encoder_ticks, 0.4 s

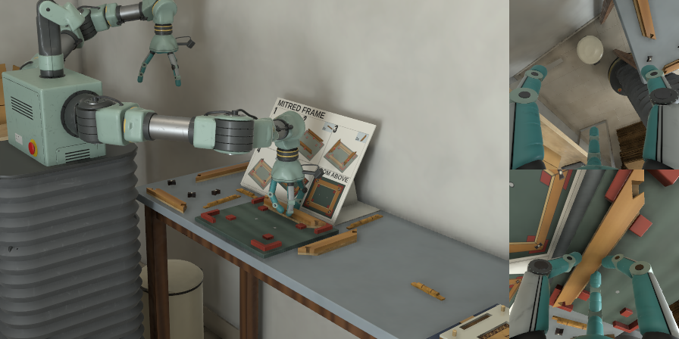R joints 93 62 -103 90 -118 93 0, 507 -423 35, 3 0 -100, -100 -1 -3, 29, tips 0 -30 147, 17 12 145, -14 11 146. L joints 120 38 -101 84 -111 125 -88, 521 242 291, 0 0 -100, 0 -100 0, 142, tips 0 82 147, 71 -41 147, -71 -41 147. Torso joints 317. Base. Camera -767 -1906 816, 58 75 -32, 79 -61 1
3102,2749,880,3073,706,3110,2047,29,0,-30,147,17,12,145,-14,11,146,3413,2482,903,3008,781,3469,1051,142,0,82,147,71,-41,147,-71,-41,147,317,0,0,2048

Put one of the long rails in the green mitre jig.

3103,2750,880,3074,706,3111,2046,33,0,-32,147,19,12,145,-16,12,146,3413,2482,903,3008,781,3469,1051,142,0,82,147,71,-41,147,-71,-41,147,317,0,0,2048
